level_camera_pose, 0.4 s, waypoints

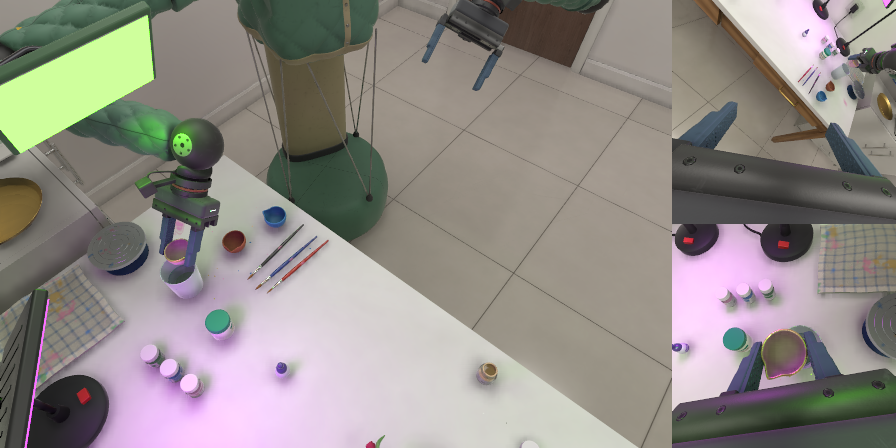R -322 664 428, -30 76 -57, -88 0 47, 49. L 215 531 768, -47 62 -63, -88 -40 26, 110. Camera 796, -3 81 59, 100 4 0
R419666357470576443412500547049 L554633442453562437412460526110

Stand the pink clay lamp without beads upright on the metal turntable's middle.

R395666367472576442410500543043
